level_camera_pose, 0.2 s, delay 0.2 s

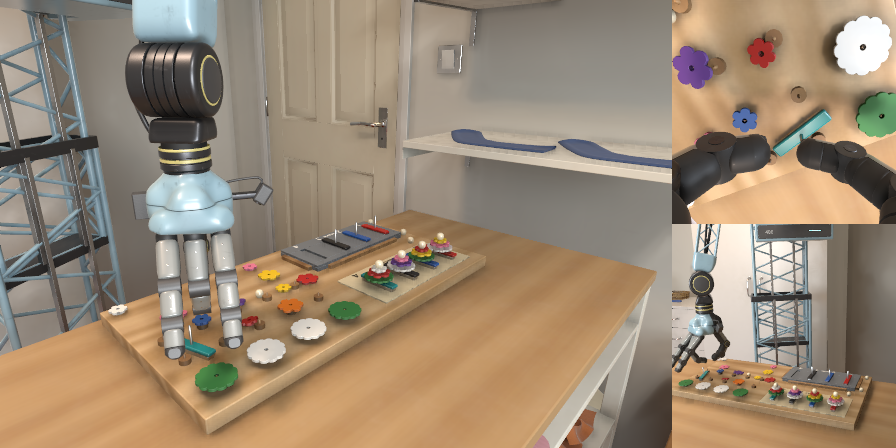R -181 287 531, 0 100 0, 31 0 -95, 18, tips 0 -22 158, 30 124 157, 0 19 160, -30 124 157. Camera 373, 0 32 95, 100 1 0
R455572383500600500531500405018t500500500i500500500m500500500r500500500

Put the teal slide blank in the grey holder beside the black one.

R451574376500600500521500402018t500500499i500499501r500499501
